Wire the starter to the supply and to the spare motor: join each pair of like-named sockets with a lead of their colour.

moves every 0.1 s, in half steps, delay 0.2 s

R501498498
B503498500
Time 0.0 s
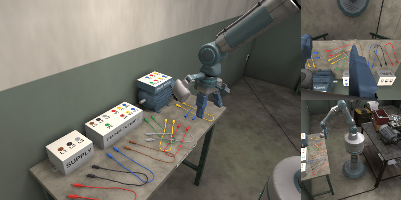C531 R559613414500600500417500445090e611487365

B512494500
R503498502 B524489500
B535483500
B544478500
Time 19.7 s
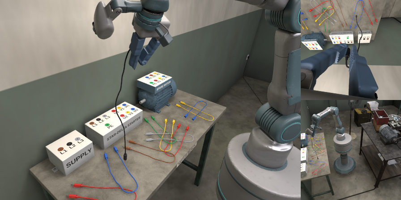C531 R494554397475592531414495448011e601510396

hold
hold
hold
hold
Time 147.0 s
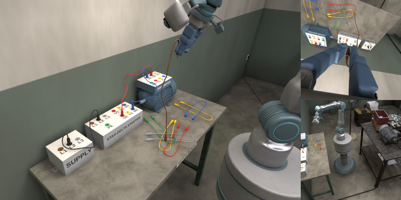C531 R532554427467592521437495423011e646507399

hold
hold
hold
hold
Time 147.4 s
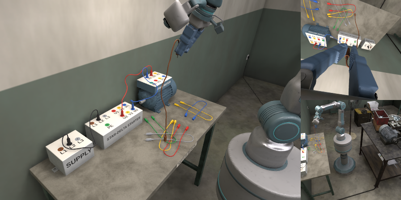C531 R532554427467592521437495423011e646507399

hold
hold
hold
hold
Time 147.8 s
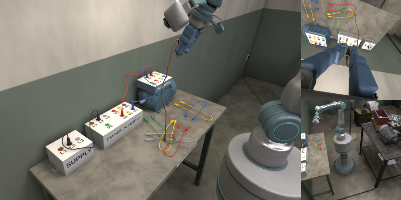C531 R532554427467592521437495423011e646507399

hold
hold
R483510493
R464520489
R455526488
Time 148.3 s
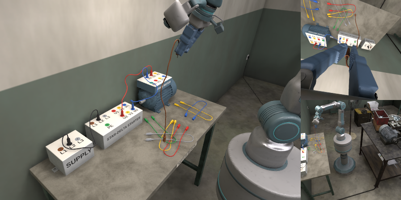C531 R532554427467592521437495423011e646507399

R455524488
R456522489
R458518488
R458508488
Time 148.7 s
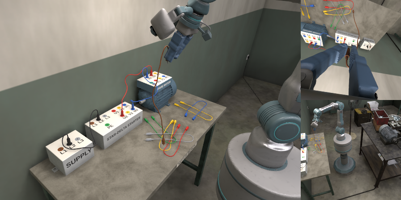C531 R522560425467592521437495423011e638506401

R456504489
R456522489
R458542488
R458540488
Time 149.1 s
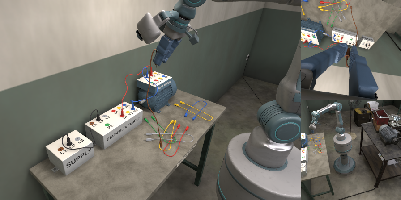C531 R512563423467592521437495423011e628506402

R461528490
R471516492
R481512492
R485522480
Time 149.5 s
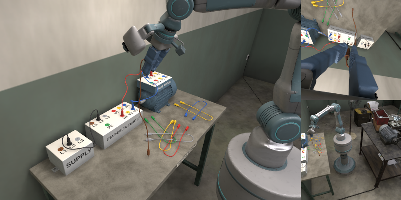C531 R502571421467592521437495423011e619506402

R479540464
R468562444
R459578430
R453584428
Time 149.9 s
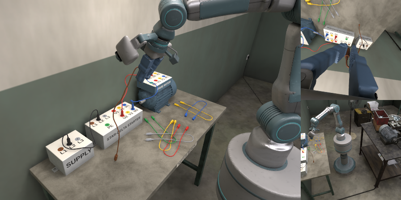C531 R497578415467592521437495423011e614507402

R449586430
R445584435
R437584439
R429582448
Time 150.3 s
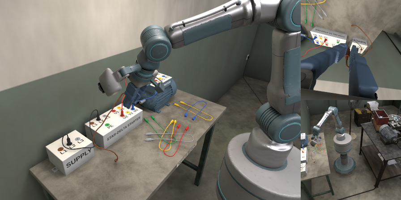C531 R486597400467592522437496423011e600511398

R422578458
R412572468
R405568483
R396560498
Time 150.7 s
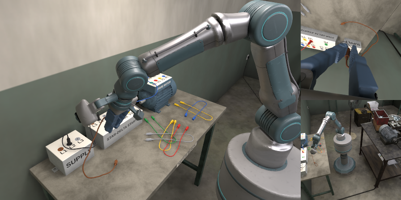C531 R469615390467592522437496423011e580519393

R392550515
R390542528
R392536539
R396530547
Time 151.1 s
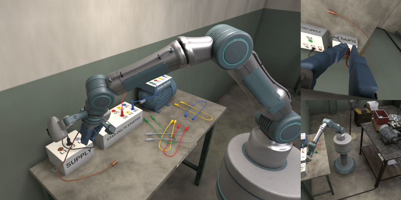C531 R447628390468592521437496423011e559535390

R403528552
R419528551
R434532546
R453538533
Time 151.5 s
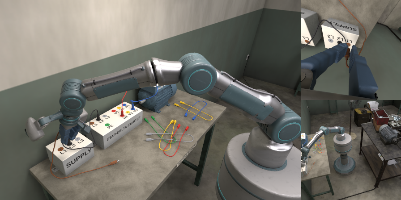C531 R425636400468592521437496423011e542558394

R471544521
R488534511
R498522506
R504508501
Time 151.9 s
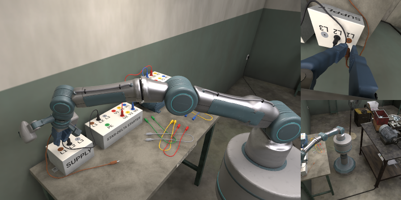C531 R415645406467592521437495423011e532579397

hold
R506496499
hold
hold
hold
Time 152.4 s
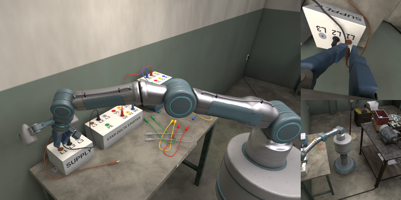C531 R415647406467592521437495423011e531582397

hold
R507494500
R509494501
hold
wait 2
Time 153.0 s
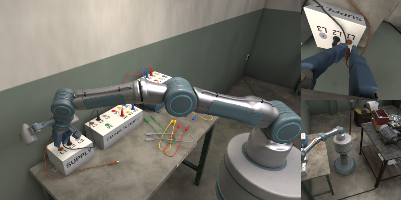C531 R415647407467592521437495423011e532581397

R507502497496500502500
R509504497494500505500
R508504499
R506506499
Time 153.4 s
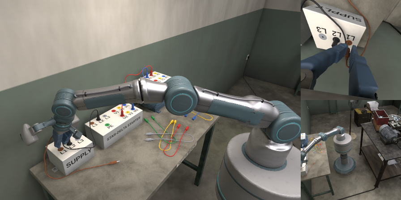C531 R415648406466592520437493423011e532579398

R503510500
R504508501
R506506499499500502500
R506508499
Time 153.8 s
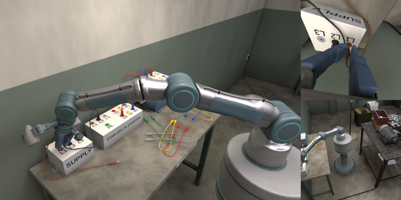C531 R416650406465592519437492423011e533577398

R504510501
R504514501
R504516501
R506518499
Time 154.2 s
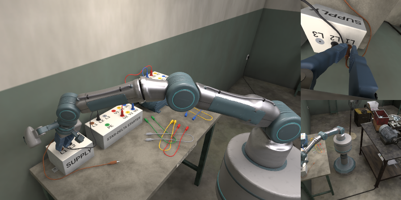C531 R416652406464591518437491423011e533576398

R506522499
R506526499
R507526500
R508518499
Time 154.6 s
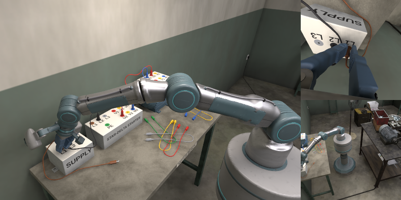C531 R416654406463591519437491423011e533577398

R507510500
R507500500
R507496500
R506492502
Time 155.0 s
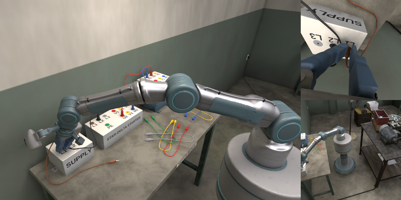C531 R415654406463591519437491423011e533577398

hold
hold
hold
R506492502500500500510
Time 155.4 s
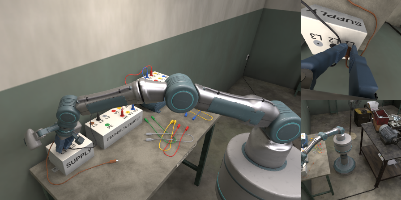C531 R416654406464592518437491423011e533577398

R506492502500500500508
hold
hold
hold
hold
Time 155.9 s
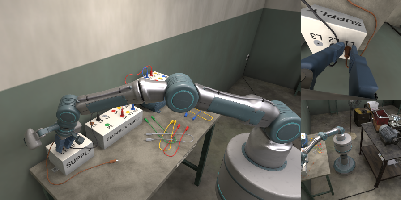C531 R416654406464592518437491423019e533577398

R504492501
R506488499
R507476497
R509462497
R513446495
R516436491
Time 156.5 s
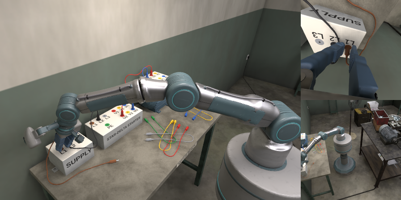C531 R416651406464592518437491423019e533576398

R525436493501498498500
R540446499501498496500
R567464505499488487500
R599482513499470473500
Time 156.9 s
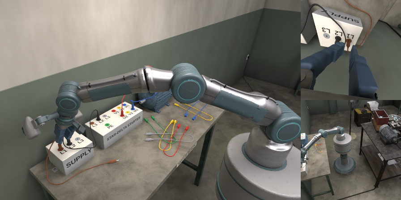C531 R420639405465592518438491422019e536568398

R615498514497456466508
R612510514494450467500
R603522513490450469500
R594530512487450469500
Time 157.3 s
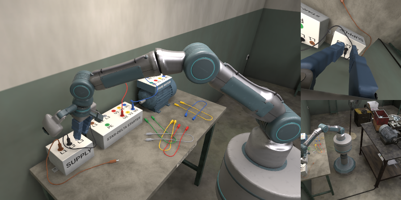C531 R440636407478597510457500410019e545552401

R587538512482450470500
R584548509477450474500
R575564508474450477500
R564582506472452481500
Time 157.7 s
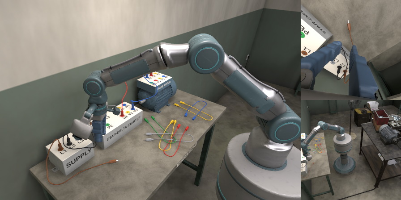C531 R459644409498600495493494400027e549546406

R545592502471460485500
R526584501478470490500
R514564500486482495500
R508540499
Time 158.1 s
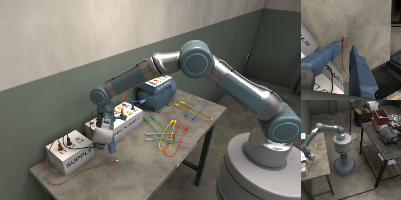C531 R470662410514596477523474406027e545553413

R506518499
R503504500
hold
hold
